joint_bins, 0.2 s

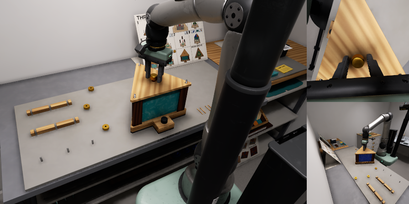R joints 2 -1 1 116 0 65 -121, 413 -7 190, 0 0 -100, 87 50 0, 40. Torso joints 462. Base. Camera -210 366 660, 66 -40 -63, -48 -88 6

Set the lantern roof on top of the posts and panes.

128 128 128 128 128 128 128 97 128 128 128 128
